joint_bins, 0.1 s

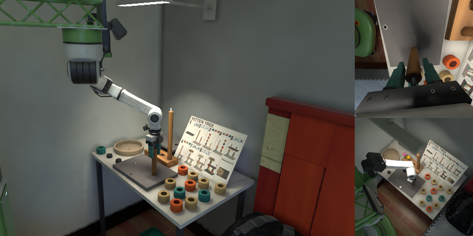R joints -78 73 119 92 -70 -63 38, 686 196 880, 0 0 -100, 87 49 -1, 45. Torso joints 591. Base. Camera 248 -1079 1541, 39 87 -31, 92 -40 4

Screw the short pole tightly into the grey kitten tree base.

125 123 123 128 132 122 92 122 128 128 128 128
